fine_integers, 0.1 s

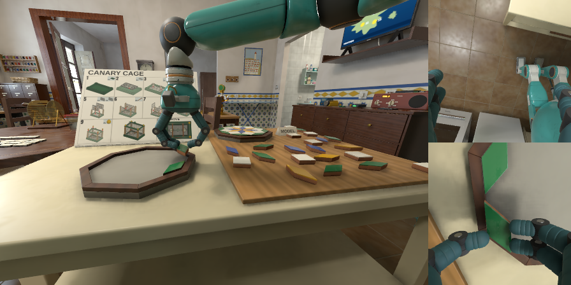R 547 -72 40, 0 1 -100, 36 93 1, 20, tips 0 -20 130, 12 18 131, -12 18 131. L 289 357 268, 0 0 -100, 0 -100 0, 126, tips 0 75 145, 12 -74 147, -12 -74 147. Base. Head -19 16. Camera 181 -30 156, 91 -31 -27, -32 -95 0
54727,-7241,3985,-5762,-30869,-175,2031,0,-1963,12964,1151,1785,13095,-1151,1772,13076,28925,35650,26816,31373,4,-51,12610,0,7514,14544,1152,-7403,14656,-1151,-7403,14656,0,0,0,-3255,2775

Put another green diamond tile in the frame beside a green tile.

54705,-7179,3584,-5636,-30549,-997,571,0,-1427,12692,1151,1342,12910,-1151,1334,12890,28929,35653,26819,31371,6,-49,12610,0,7514,14544,1152,-7403,14656,-1152,-7403,14656,7,-1,3,-3227,2775
